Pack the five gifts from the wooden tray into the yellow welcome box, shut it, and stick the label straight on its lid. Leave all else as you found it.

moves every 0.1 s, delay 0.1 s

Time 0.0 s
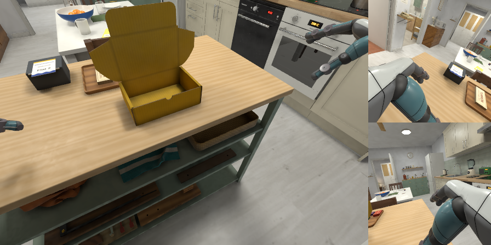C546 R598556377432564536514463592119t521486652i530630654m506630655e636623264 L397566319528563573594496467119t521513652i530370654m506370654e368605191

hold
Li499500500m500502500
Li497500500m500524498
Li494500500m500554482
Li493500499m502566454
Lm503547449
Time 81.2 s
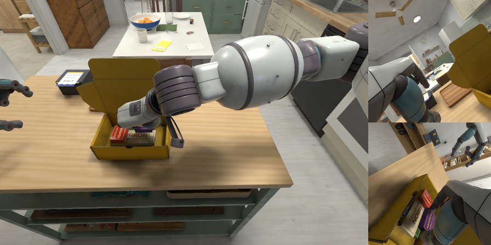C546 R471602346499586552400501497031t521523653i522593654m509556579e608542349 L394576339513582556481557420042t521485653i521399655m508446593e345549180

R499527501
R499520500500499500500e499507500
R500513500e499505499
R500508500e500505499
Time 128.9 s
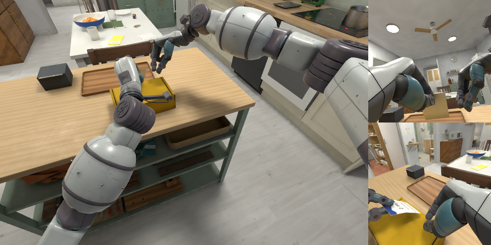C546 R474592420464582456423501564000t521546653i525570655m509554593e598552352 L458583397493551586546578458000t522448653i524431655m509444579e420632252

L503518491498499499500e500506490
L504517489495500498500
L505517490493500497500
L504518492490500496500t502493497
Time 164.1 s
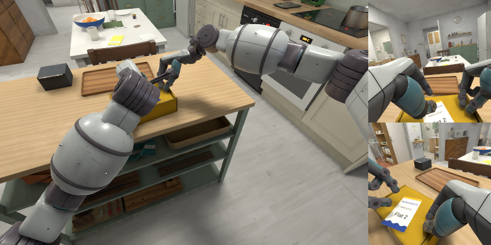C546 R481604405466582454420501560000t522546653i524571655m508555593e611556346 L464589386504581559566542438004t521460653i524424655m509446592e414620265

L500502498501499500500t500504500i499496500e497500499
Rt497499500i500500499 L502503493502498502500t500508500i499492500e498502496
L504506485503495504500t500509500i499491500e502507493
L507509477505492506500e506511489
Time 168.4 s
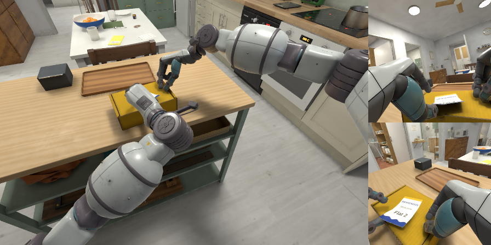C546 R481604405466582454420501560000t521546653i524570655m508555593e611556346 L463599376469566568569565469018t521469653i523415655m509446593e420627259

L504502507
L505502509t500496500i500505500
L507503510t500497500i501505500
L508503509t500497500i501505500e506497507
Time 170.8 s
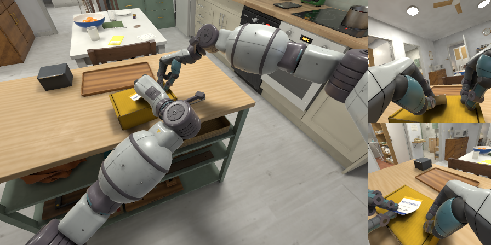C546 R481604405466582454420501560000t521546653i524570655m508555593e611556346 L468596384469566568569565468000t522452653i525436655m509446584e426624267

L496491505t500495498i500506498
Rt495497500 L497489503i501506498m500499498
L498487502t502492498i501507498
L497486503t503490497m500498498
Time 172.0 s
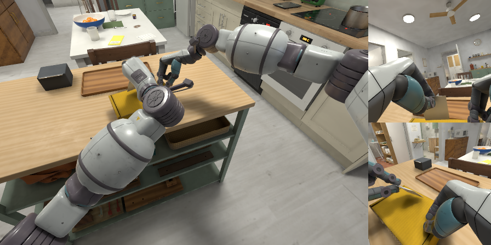C546 R481604405466582454420501560000t522546653i524570655m508555593e611556346 L462583390474561575564569465000t521452653i526436655m509444580e415618267

L498498500506512504500t503489496i501509497
L498499500505509503500t503487496i501509497
L499500501503506502500t503487496i501507498
Lt503489497i501506498
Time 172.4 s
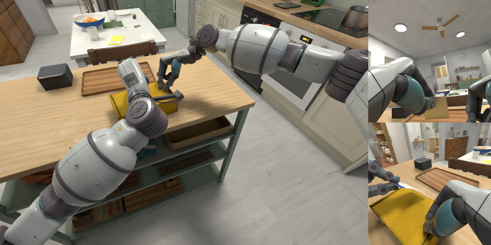C546 R481604405466582454420501560000t522546653i524570655m508555593e611556346 L462581390485552584553576462000t521453653i525438654m509444579e404617261

Rt495498500 L500500501501502500500t503493498i500503499
Lm500500501
L499501501
L499502501
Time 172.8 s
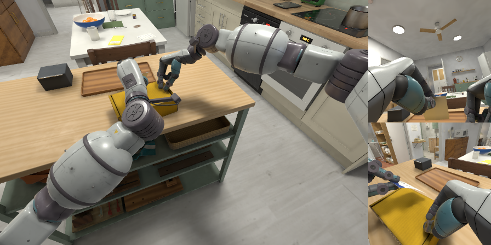C546 R481604405466582454420501560000t522546653i524570655m508555593e611556346 L462581390488550586550578461000t521453653i525437654m509444579e402616259

L498504502500499499500
L496508503500498499500
L496513502500498499500
Rt494498500 L496518500499498499500e502505495
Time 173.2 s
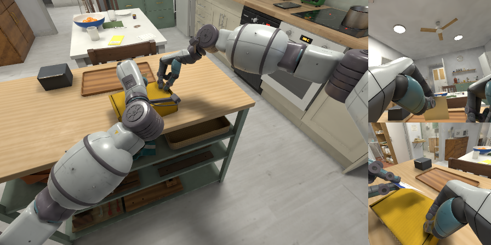C546 R481604405466582454420501560000t522546653i524570655m508555593e611556346 L461582390488550586551577462000t521453653i525437655m509444580e403617259

L500519497498498498500e502506494
L503518494498499498500e503507493
L506518492495500497500e503507493
L505518491492500496500e503506495
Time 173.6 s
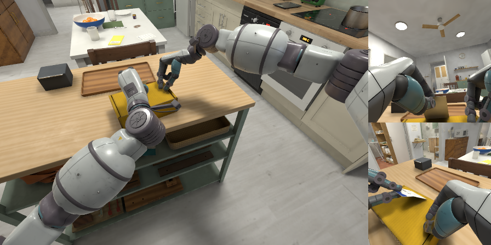C546 R481604405466582454420501560000t521545653i524570655m508555593e611556346 L461589389487552584554575462000t521453653i525437655m509444580e404620256

L504517494490500495500t504492498m500500501e504504499
L502518496488500494500i500503499
Rt495499500 L501514499489500494500
L500510500492500496500t504490497i501504499m500500499
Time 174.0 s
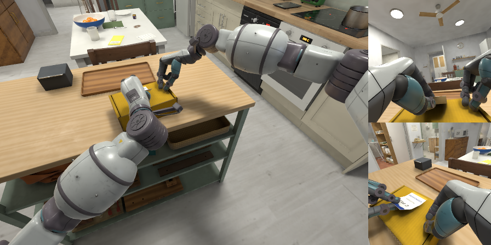C546 R481604405466582454420501560000t521545653i524570655m508555593e611556346 L463597385492563577559565452000t521453653i525437655m509444581e406622255

L500506501496500498500t503491497i500503499
L501503501498500499500t503493498
hold
Lm500500501
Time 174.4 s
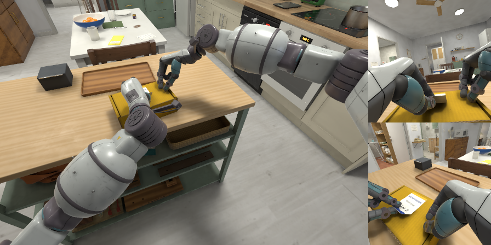C546 R481604405466582454420501560000t521546653i524570655m508555593e611556346 L463600385494569572561559448000t521452653i525436655m509444580e407622255

R500505500 L500501501
R500500500 L500502501
R496493499500499500500 L500503501
R479490496500493500500 L500503501
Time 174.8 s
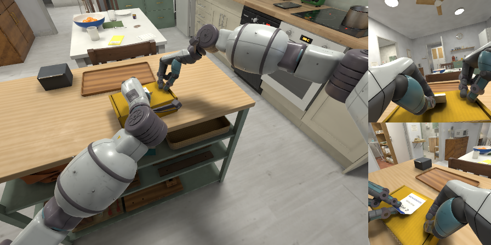C546 R481604405466582453420501560000t521546653i524570655m508555593e611555346 L463600385494569572561559448000t521452653i525436655m509444580e407623255

R460491491500486500500t502500501e460501517 L500503500
R451496490500482500500t504501501e447504520 L499503500
R455500491500482500500t504501500e447505517 L498503501
R471506493500487500500
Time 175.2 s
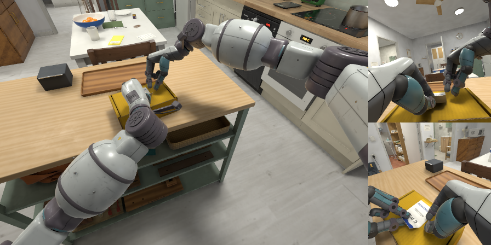C546 R471600402473582449413501549000t518545654i524570655m508555593e597556351 L463601385494569572561559448000t521452653i525436655m509444581e407623255

R486508496500493500500 Lt502493498i501506498
R497510498 Lt502491497i501508497m500500499
R500510499 Lt502494498i501505498
R500507500
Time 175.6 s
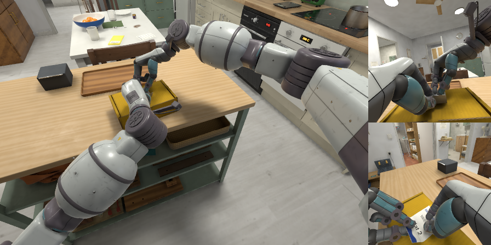C546 R461602399481582445406501534000t521546653i524570655m508555593e586559354 L463602385494569572561559448000t522452653i525436655m509444581e407623254

R499505500 Li501506498
R499499499 Lt502493498i501508498
R498494501 Lt502491497i501509497
R493492511 Lt502493498i501508498m500500499
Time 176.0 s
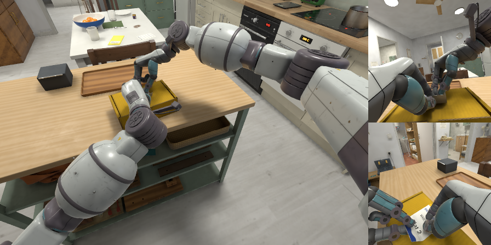C546 R461603399481582445406501534000t522546653i524570655m508555593e586559354 L463602385494569572561559448000t522452653i525435655m509444580e407623255

R488494521 Lt502495498i501505498
R489500520 Lm500500501
R493506512e486499503
R498509505 Lt501494499
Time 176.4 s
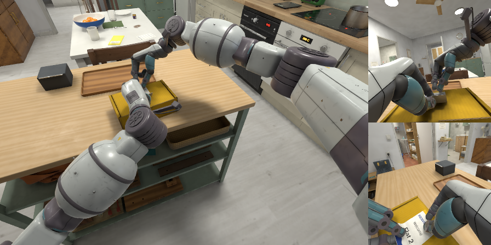C546 R457601405481581445406501534000t521546653i524570655m508555593e578558356 L463601385494569572561559448000t522452653i525436655m509444579e407623255

R500508501
R500506500
R500505499 Lt502494498i501506498
R500500499 Lt502493498i501508498m500500499
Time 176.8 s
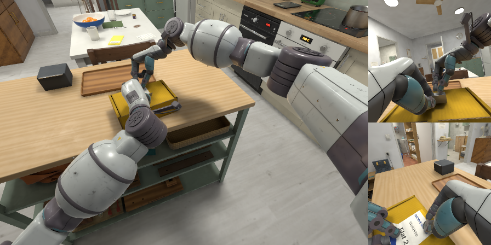C546 R456603407481582445406501534000t523546653i524570655m508555593e577558356 L463601385494569572561559448000t522452653i525435655m509444580e407623255

R499495498 Lt502494498i501506498
R492492495t498499500
R485494492
R486500492t501500500 Li500503499m500500501
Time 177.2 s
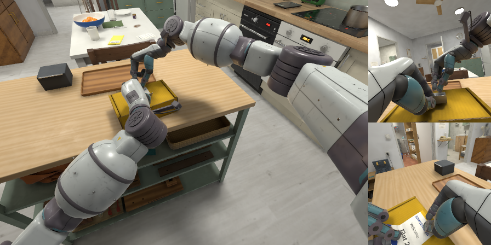C546 R455601406481582445406501534000t521546653i524570655m508555593e577558356 L463601385494569572561559448000t522453653i526437654m509444580e407623254

R492506496t501500500
R497509499
R499509499e499501500
R500506500
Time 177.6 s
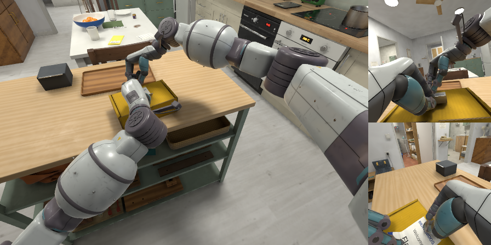C546 R451603404481582446406501534000t522546653i524570655m508555593e575559356 L463601385494569572561559448000t522453653i525438654m509444580e407623255

R500505499t499500500
R499499499t498500500 Lt502490497
R498494498t497500500 Lt502492498
R491492495
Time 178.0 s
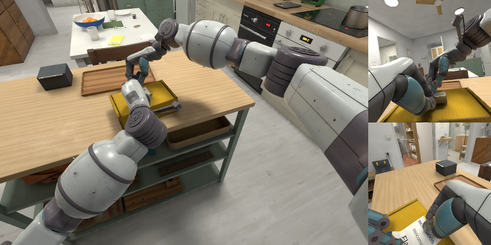C546 R451603404481582445406501534000t523546653i524570655m508555593e575558356 L463602385494569572561559448000t522453653i525438654m509444580e407623255

R485494492t499500500
R485501492t501500500 Li500502499
R492506495
R497509498
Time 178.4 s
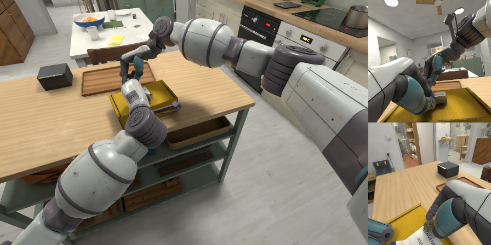C546 R446601401481582446406501534000t521546653i524570655m508555593e572558357 L463601385494569572561559448000t522453653i525437654m509444580e407623255

R500509500
R500506500
hold
Rt498499501
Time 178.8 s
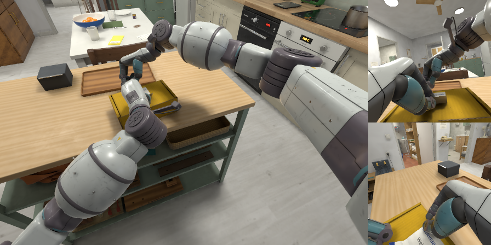C546 R446603401481582446406501534000t523546653i524570655m508555593e572559356 L463602385494569572561559448000t522453653i525438654m509444580e407623255

Rt497499501
R500504499t497499500
R500500499
R501495497t496498500e504494501
R505493489
R511494481t500499500 Lt501491497i500503499
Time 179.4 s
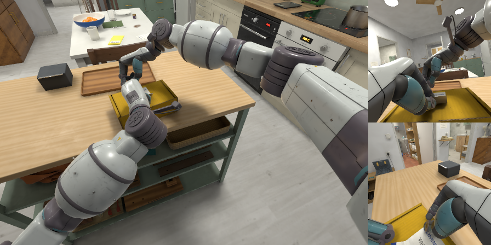C546 R446602400481582445406501534000t521546653i524570655m508555593e573558356 L463601385495569572561559448000t522453653i525438654m509444580e407623254

R511501483t502501500 Li500502499
R507505490
R501509496
R499510499
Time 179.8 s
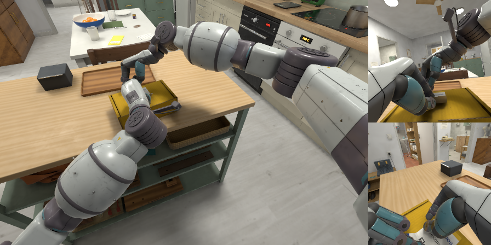C546 R450602394481582446406501534000t521546653i524570655m508555593e580558355 L463601385494569572561559448000t522453653i525438654m509444580e407623255

hold
Rt498500500
R500499500
R501494500t497499500
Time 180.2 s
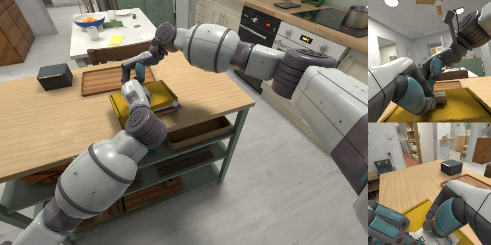C546 R450603394481582446406501534000t523546653i524570655m508555593e580559355 L463602385494569572561559448000t522453653i525438654m509444580e407623255

R509492505t497499500e506494500 L499499501497500499500
R518494509t500499500e511494499 L499498502495500497500
R518501509 L499497503492500496500
R510507504t501500500 L499497504490500495500e503492512
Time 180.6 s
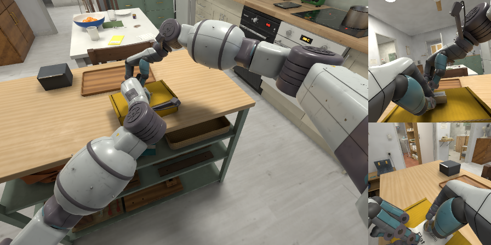C546 R454601396481582446406501535000t521545653i524570655m508555593e583557355 L463601385497573568563555445000t522453653i525438654m509444580e407622256

R503509502 L498497504490500494500i500503499e503490514
R500509501 L497497504490500494500t502490497i500504499m500500499
R500508500 L498499504490500495500t502491497i501503499
R500508499 L498497504491500496500t502492498
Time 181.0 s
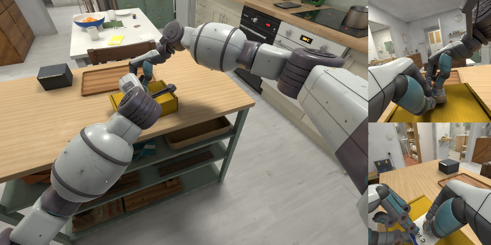C546 R456603398481582445406501534000t523546653i524570655m508555593e584559355 L462601387503582557567541438000t522453653i525437655m509444580e408619261

R499508499t498500500 L499498502495500497500t502491498
Lt502489497i500505498
Rt497500500 Lt502488496i500506498m500500499
Lt502487495i501508497
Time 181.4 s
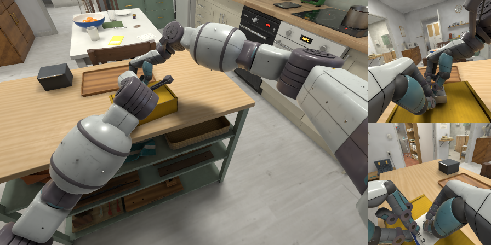C546 R456603398481582445406501534000t523546653i525570655m508555593e583559355 L462600387506585552568535436000t521453653i525437654m509444580e410618264

Rt496500500i499501499 Lt502489496i501506498
L499499501t501497499i500502499
L499499502t500500501i500499500m500500501
Rt495500500 L499499503t500501500
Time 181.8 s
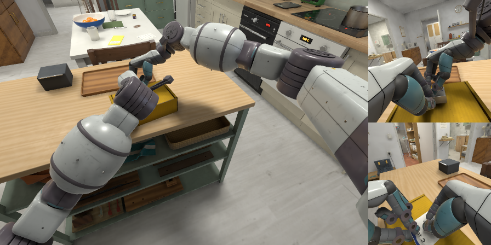C546 R456604398481582445406501534000t523546653i524571654m508555593e583559355 L462600387506585552568535436000t521454653i525438654m509444579e410618264

Ri500500501 L498500503499500500500i500497501
Rt495499500 L498500503t501500499i499496501
Rt494499500i500499500 L498499502t501501500i499493502
L499497501t501505500i497484503m500501504
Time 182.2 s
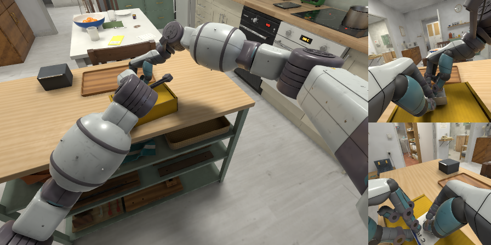C546 R456603398481582445406501534000t523546653i524571655m508555593e583559355 L461600388506586552568534435000t521456654i526439654m509444580e410617265

L499495500t501508499i498484501m500500507
L500493499t502507499i499489500m500500507
Rt493499499 L501491498t502504498m500500507
L501488498t503501499i500497499m500502505
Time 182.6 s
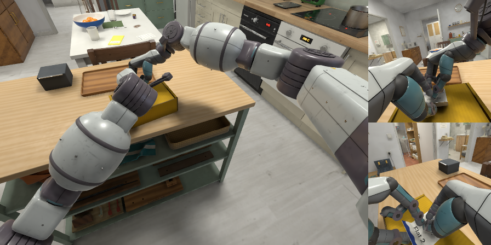C546 R456603397481582445406502534000t524545654i524570655m508555593e583559355 L461599388505586551568534435012t519467653i524425655m509445587e410617265

L501487499t504498499i500500499m500501504
Rt491502499 L500488500i500501500m500500503e498493506
Rt490502499 L499491502t504496499
L499491502
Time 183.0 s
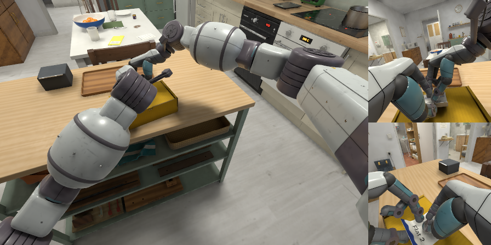C546 R456603398481582445406502534000t524546653i524570655m508555593e583558355 L461596388505585552568535436012t520467653i524424655m509446592e410616266

Rt489499500 L500491501t505495500
L501491500
Rt491493502 L501492499t504496501
Rt493492502 Lt503497500
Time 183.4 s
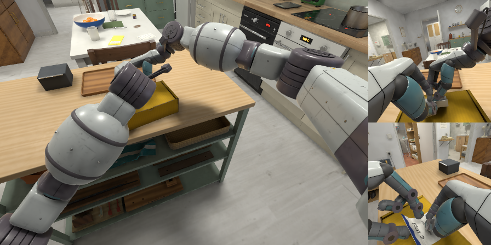C546 R456603398481582445406501534000t520552651i524571655m508555593e583559355 L461593388506586552568535435009t522464653i524424655m509446593e410614268

Rt493490502 Lt502497500
Rt493489502
Rt494489502 Lt500499500
Rt494489502 Lt499499500
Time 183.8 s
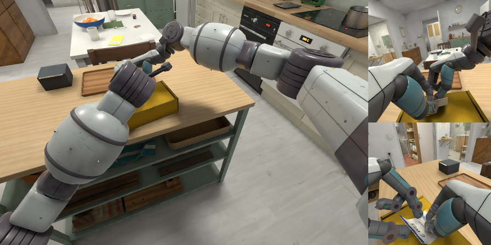C546 R456603398481582445406501534000t520549652i524571655m508555593e583559355 L461591388506585552568535435007t524462653i524424655m509446593e410614269

Rt494489502
Lt498500500
hold
R501508499t494490502 Lt498499500i500503500
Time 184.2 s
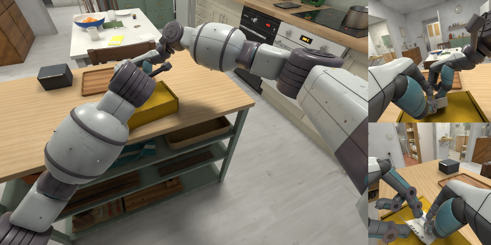C546 R456603398481582445406501534000t521547653i524571655m508555593e583559355 L461591388506585552568534435006t523462653i524424655m509446593e410614268

R501504499 L501502501i500506500
R501499500 L502503501t498500500
R501493504t494490502 L503503500i501506500
R507489508500502500500t496493501 L503502499i501506500
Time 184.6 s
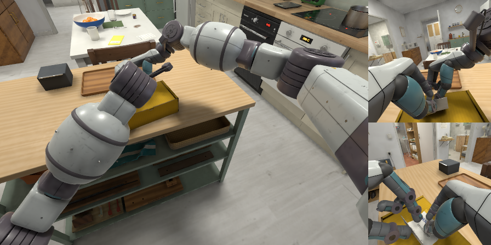C546 R456602397481582445406501534001t518541654i524571655m508555593e584558355 L462592388506586551568534435003t522461653i524430655m509446593e410614268

R523489513500508500500t501501500 L503501498t500495499i501504499m500500499
R542495514501514500500t505507499e546492489 L502501497t501491498i501506497m500500497
R555501506500516501500t505508498e563491481 L503501498t501487496i501509495m500501496
R553505498500514501500t504506499e560495478 L503501498t500490497m500500496
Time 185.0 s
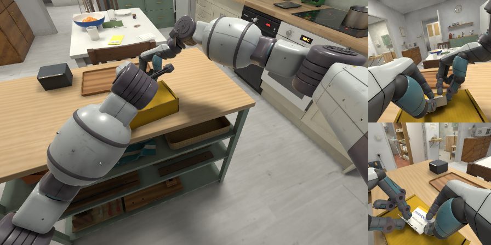C546 R467599403474582449412501547000t518542654i524571655m508555593e593556353 L463593387506586552568534435000t522456652i525437653m509446591e411615268

R534508496500509500500 Lt500491497i501508497m500500496
R514511499500504500500 Lt501492498m500500496
R502513500 Lt501495499i501505499m500500496
R500512501 Lt500498500i500502500m500500496
